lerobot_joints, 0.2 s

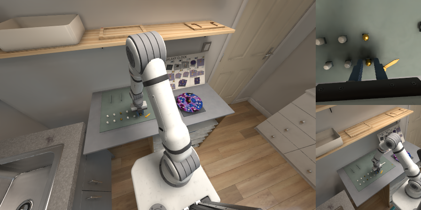R joints -10 32 123 0 25 14, 491 75 28, 1 1 -100, -9 -100 -1, 26. Torso joints 578. Base. Head -21 50. Camera -5 122 705, 60 -23 -76, -36 -93 0
{"j1.pos": -9.8, "j2.pos": 31.5, "j3.pos": 123.1, "j4.pos": 0.4, "j5.pos": 24.6, "j6.pos": 14.4, "grip.pos": 24, "t1.pos": 578.0, "forward.pos": 0.0, "left.pos": 0.0, "turn_left.pos": 0.0, "pan.pos": -21.3, "tilt.pos": 49.8}

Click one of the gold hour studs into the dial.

{"j1.pos": -9.8, "j2.pos": 31.6, "j3.pos": 123.0, "j4.pos": 0.4, "j5.pos": 24.7, "j6.pos": 14.4, "grip.pos": 0, "t1.pos": 578.0, "forward.pos": 0.1, "left.pos": 0.0, "turn_left.pos": 0.0, "pan.pos": -21.3, "tilt.pos": 49.8}
